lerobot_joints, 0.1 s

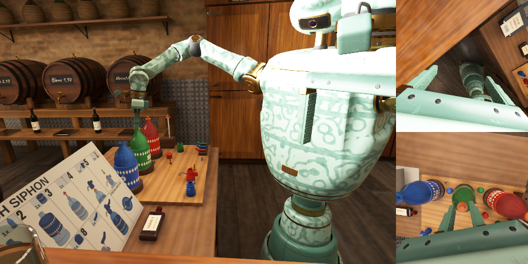R joints -27 124 2 84 -74 63 0, 471 -554 240, 16 -6 -98, -33 -94 0, 32. L joints 134 48 -110 94 157 -122 85, 464 282 409, 0 0 -100, 0 -100 0, 110. Torso joints 367. Base. Camera 775 401 531, -52 -79 -33, -83 56 -4
{"right_j1.pos": -26.7, "right_j2.pos": 124.4, "right_j3.pos": 2.1, "right_j4.pos": 83.9, "right_j5.pos": -73.8, "right_j6.pos": 62.6, "right_j7.pos": 0.0, "right_grip.pos": 29, "left_j1.pos": 134.3, "left_j2.pos": 48.3, "left_j3.pos": -109.5, "left_j4.pos": 94.1, "left_j5.pos": 157.5, "left_j6.pos": -122.0, "left_j7.pos": 85.3, "left_grip.pos": 100, "t1.pos": 367.0, "forward.pos": 0.0, "left.pos": 0.0, "turn_left.pos": 0.0}

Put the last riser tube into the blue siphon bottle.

{"right_j1.pos": -25.0, "right_j2.pos": 124.8, "right_j3.pos": 1.6, "right_j4.pos": 84.0, "right_j5.pos": -73.8, "right_j6.pos": 64.0, "right_j7.pos": -0.7, "right_grip.pos": 29, "left_j1.pos": 134.4, "left_j2.pos": 48.4, "left_j3.pos": -109.5, "left_j4.pos": 94.1, "left_j5.pos": 157.5, "left_j6.pos": -122.0, "left_j7.pos": 85.3, "left_grip.pos": 100, "t1.pos": 367.0, "forward.pos": 0.0, "left.pos": 0.0, "turn_left.pos": 0.0}
